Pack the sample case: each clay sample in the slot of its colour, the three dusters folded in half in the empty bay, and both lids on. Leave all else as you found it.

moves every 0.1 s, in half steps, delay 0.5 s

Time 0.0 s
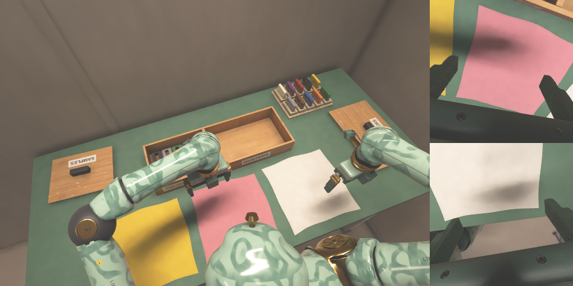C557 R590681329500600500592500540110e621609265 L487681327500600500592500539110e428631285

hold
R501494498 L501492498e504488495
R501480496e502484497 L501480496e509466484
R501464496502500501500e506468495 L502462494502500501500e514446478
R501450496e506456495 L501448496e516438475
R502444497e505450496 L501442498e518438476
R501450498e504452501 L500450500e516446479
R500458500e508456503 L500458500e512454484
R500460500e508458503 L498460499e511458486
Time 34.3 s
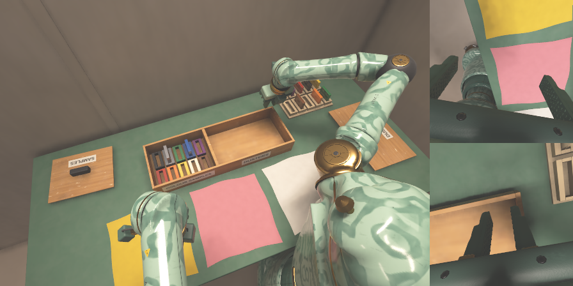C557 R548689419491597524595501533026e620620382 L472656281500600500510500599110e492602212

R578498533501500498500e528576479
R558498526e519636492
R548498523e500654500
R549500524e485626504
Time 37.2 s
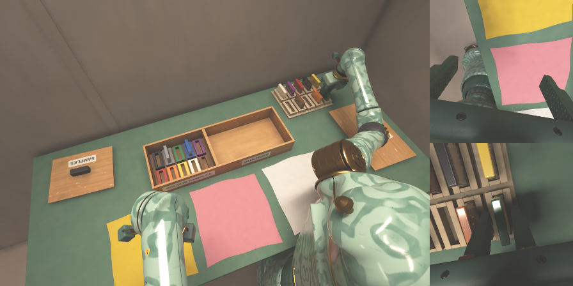C557 R615706449492597523595500532026e625677368 L472656282500600500511500599110e492602212

R501498498500500500497
hold
hold
R500500500500500500497
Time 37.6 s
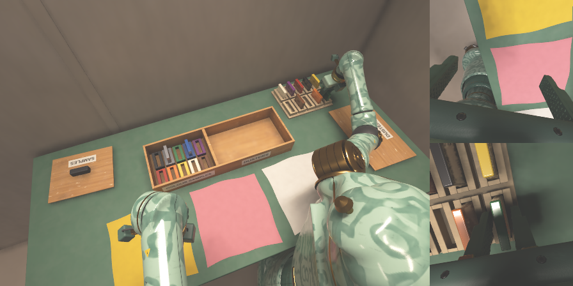C557 R615708449492597523595500532026e622681368 L472656282500600500511500599110e492602212

hold
R500500500500500500497
hold
R501498498500500500497
hold
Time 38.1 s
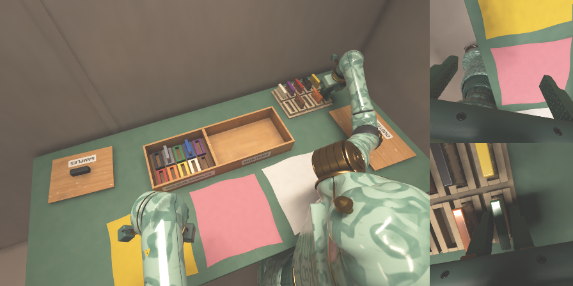C557 R615708449492597523595500532023e622681368 L472656281500600500510500599110e492602212

R500498500500500500497
R500500500
R500500500500500500497
hold
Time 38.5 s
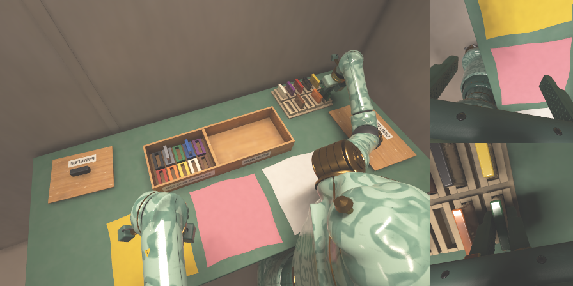C557 R615708449492597523595500532017e622681368 L472656281500600500510500599110e492602212

hold
hold
hold
hold
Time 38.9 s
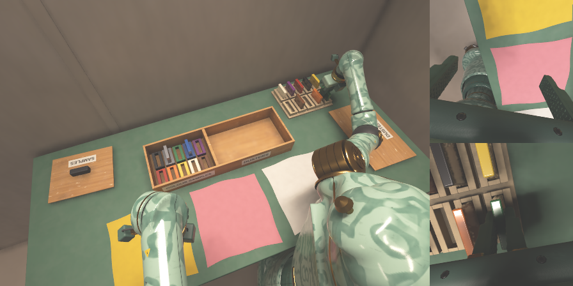C557 R615708449492597523595500532012e622681368 L472656281500600500510500599110e492602212

hold
hold
R502500501
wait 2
R500500500
hold
R500492500
R500480500
R500464500
R501452498
R500438500e512466511
R498428499
R482424491
R460426483
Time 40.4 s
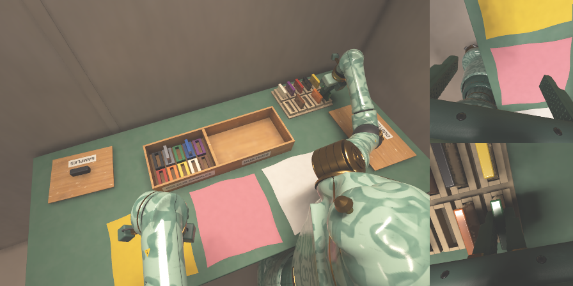C557 R615707449492597523595500532012e623680369 L472656282500600500510500599110e492602212

R433452470e518466496
R413480460e513482492
R404496458e508488496
R402500457e505484504
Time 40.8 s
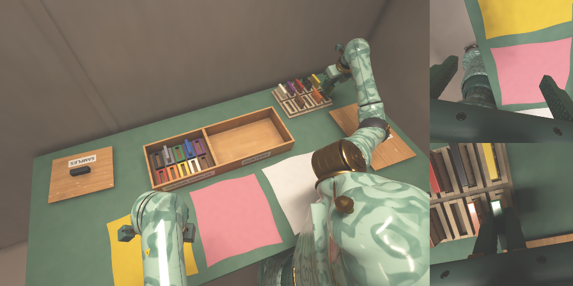C557 R615694449492597523595500532012e626672371 L472656282500600500510500599110e492602212

R401500456e498484513
R401500456500500503500e492482517
R401500456e489480522
R401500456e483472530
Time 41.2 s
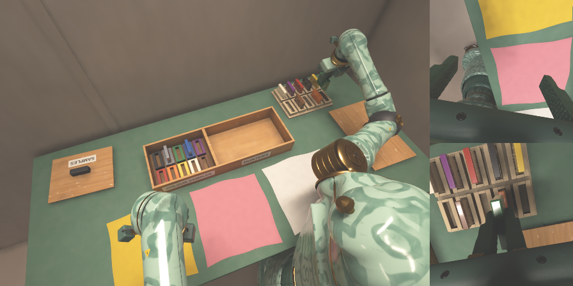C557 R602684443493597524595499532012e630664371 L472656281500600500510500599110e492602212

R399498458e475472536
R399498458e465470544
R401500456e458470546
R401498456e451470549
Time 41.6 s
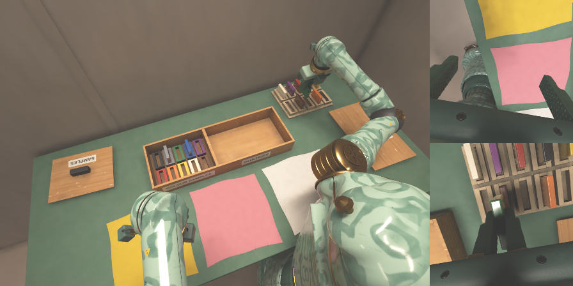C557 R581684434493597524595499532012e630660372 L472656282500600500510500599110e492601212

R402498457e443472550
R401498456e436472549
R401498456e427472548
R399498458e418474546
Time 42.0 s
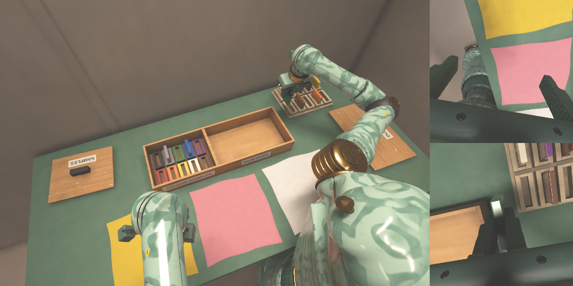C557 R560684425493597524595499532012e625654380 L472656281500600500510500599110e492602212

R401496459e413478543
R404498458e404480536
R402498457502500501500e400486530
R401500456
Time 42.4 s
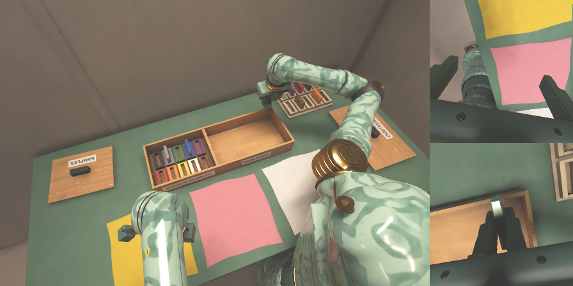C557 R539684416492597523595500532012e613648390 L472656282500600500511500599110e492602212

R399496458
R404496458
R404496458
R402498457
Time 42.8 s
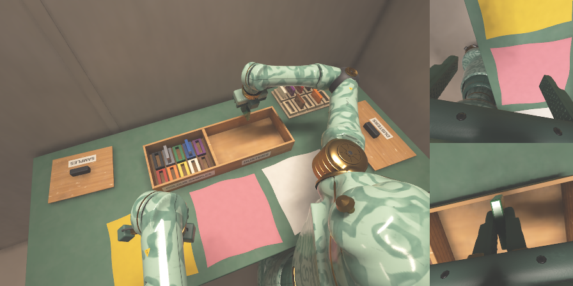C557 R518684407492597523595500532012e594642399 L472656282500600500510500599110e492601212

R402498457
R402496457e402486477
R404496458
R403498460
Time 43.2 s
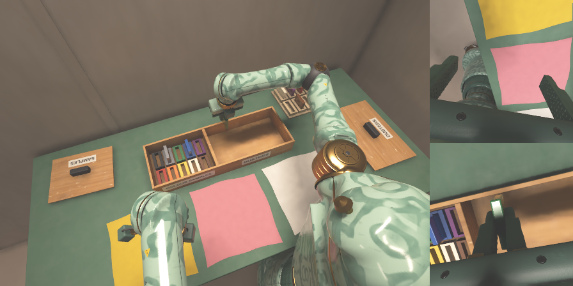C557 R497684397493597523595499532012e571640403 L472656282500600500510500599110e492602212

R407510461
R416522465
R444542478
R473558490502498504500
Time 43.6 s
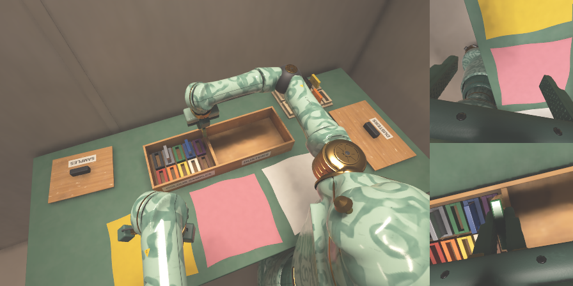C557 R477684388493597523595499532012e548639399 L471656282500600500510500599110e492602212

R491560498
R499550502
R500536503
R503524502
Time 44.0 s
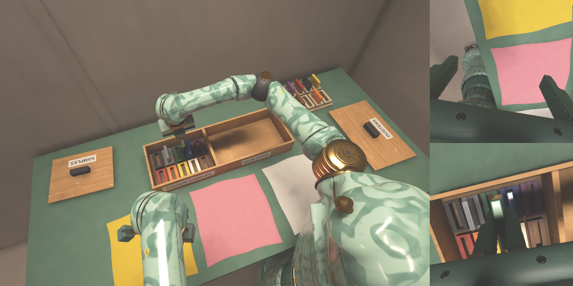C557 R457687379493597523595499532012e529638390 L471656281500600500510500599110e492602212

R502512501
hold
hold
hold
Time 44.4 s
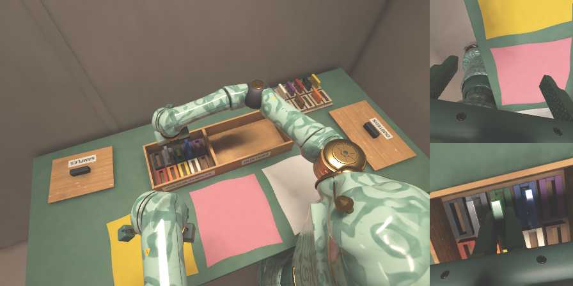C557 R453699378492597524595500532012e526644388 L472656282500600500511500599110e492602212

hold
hold
R503496500
hold
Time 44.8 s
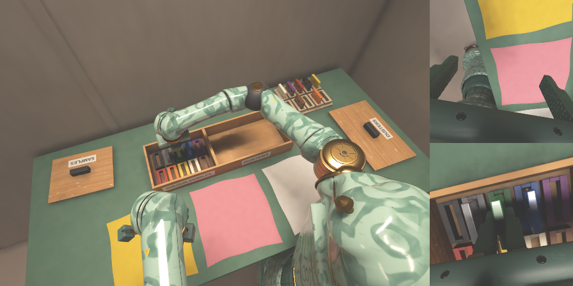C557 R453702378492597524595500532012e526646388 L471656281500600500510500599110e492602212

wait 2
R501502498
R500506497
R500508497
R501508498
R501512498
R503514500
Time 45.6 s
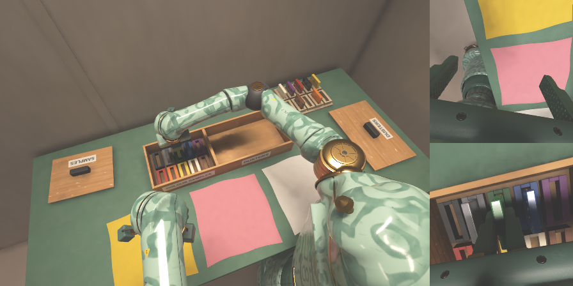C557 R453702378492597524595500532012e526645388 L472656281500600500510500599110e492602212

R503516500
R500514500
R500512500
R501508498
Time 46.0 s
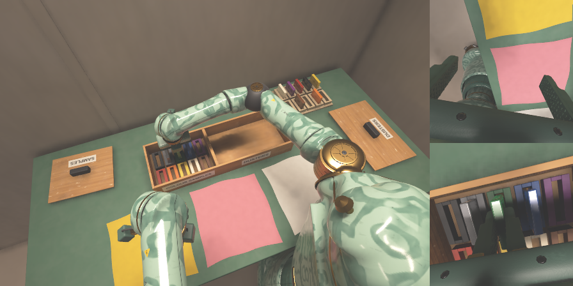C557 R453704378492597524595500532012e526646388 L471656281500600500510500599110e492602212

R501504498
hold
hold
hold
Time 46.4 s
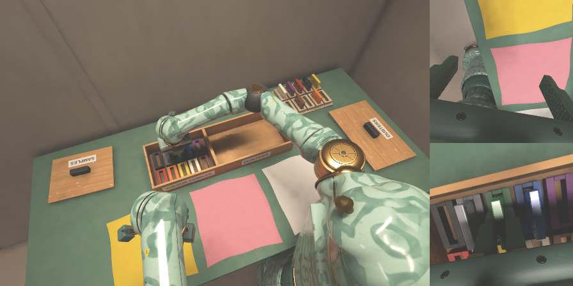C557 R453707378492597524595500532012e526648388 L472656282500600500510500599110e492602212

R503498500500500500507
hold
hold
hold
hold
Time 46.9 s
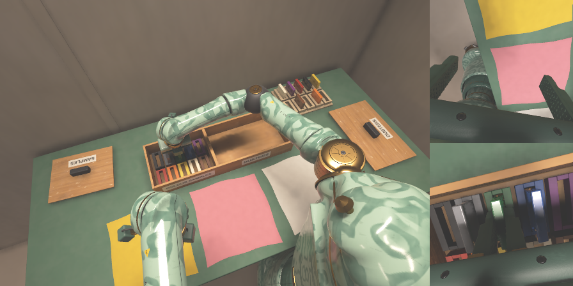C557 R453709378492597524595500532012e526648388 L471656281500600500510500599110e492602212

hold
R500486500
R500470500
R500452500
R502438501
R512428507
R530426517
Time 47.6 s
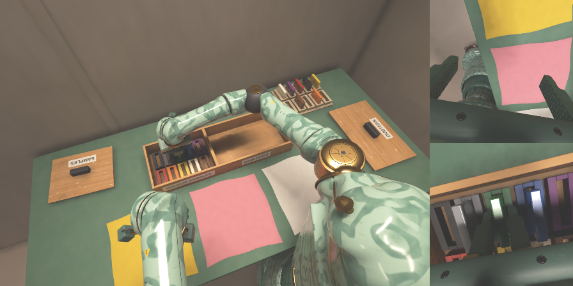C557 R453709378492597524595500532019e526648388 L472656281500600500510500599110e492602212

R558450536
R582480554
R595498560
R597502560500500497507
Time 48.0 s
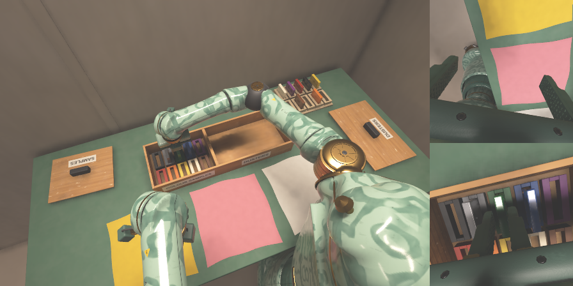C557 R453700378491597524595500532019e526645388 L471656281500600500510500599110e492602212

R597502560
R597500560
R599500561
R599500561
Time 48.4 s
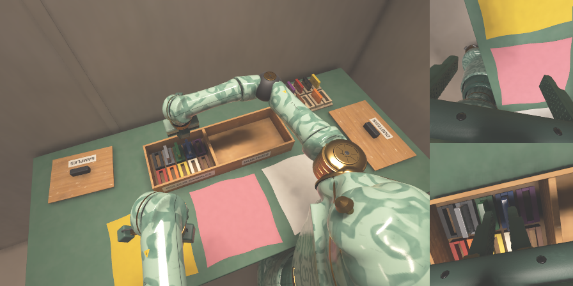C557 R464689385491597524595501532019e537640395 L471656281500600500510500599110e492602212

R599502561
R597500560498500499500
R596500559e594506488
R596500559e589510481
